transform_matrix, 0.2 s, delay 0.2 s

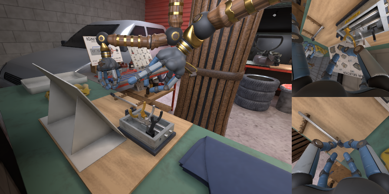R 318 -502 94, 7 21 -98, -27 -94 -22, 38, tips 0 -29 179, 29 0 179, 0 28 179, -29 0 179. L 422 -153 206, 24 -55 -80, 16 83 -53, 16, tips 0 18 179, 146 0 158, 0 -18 179, -146 0 157. Base. Camera 876 114 395, -77 -48 -42, -54 84 3
right matrix: 0.961 -0.266 0.075 0.318 -0.276 -0.938 0.209 -0.502 0.015 -0.221 -0.975 0.094; gripper: 0.038; thumb: 0.000 -0.029 0.179; index: 0.029 0.000 0.179; middle: 0.000 0.028 0.179; ring: -0.029 0.000 0.179
left matrix: -0.957 0.164 0.240 0.422 0.003 0.833 -0.553 -0.153 -0.291 -0.529 -0.798 0.206; gripper: 0.016; thumb: 0.000 0.018 0.179; index: 0.146 0.000 0.158; middle: 0.000 -0.018 0.179; ring: -0.146 0.000 0.157
base: 0.000 0.000 0.000

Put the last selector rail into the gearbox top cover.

right matrix: 0.961 -0.276 0.031 0.320 -0.276 -0.938 0.209 -0.499 -0.028 -0.209 -0.977 0.079; index: 0.028 0.000 0.179; middle: 0.000 0.029 0.179
left matrix: -0.957 0.163 0.240 0.422 0.003 0.833 -0.554 -0.153 -0.290 -0.529 -0.797 0.206; thumb: 0.000 0.017 0.178; ring: -0.146 0.000 0.158
